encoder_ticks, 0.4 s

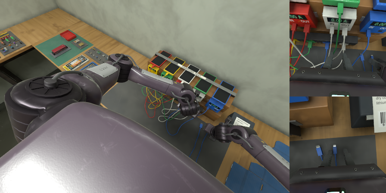R joints 53 33 -92 80 -42 -37 120, 512 -138 836, 34 1 -94, 1 -100 -1, 36. L joints 57 25 -91 90 -49 -53 132, 517 43 916, 50 0 -87, -1 -100 -1, 28. Torso joints 890. Base. Camera 109 43 1585, 40 33 -85, 63 -78 0
2649,2426,1003,2959,1576,1625,3414,36,2699,2337,1016,3067,1495,1442,3554,28,890,0,0,2048

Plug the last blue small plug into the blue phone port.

2652,2419,999,2946,1578,1631,3413,0,2698,2336,1014,3066,1497,1443,3552,28,890,0,0,2048
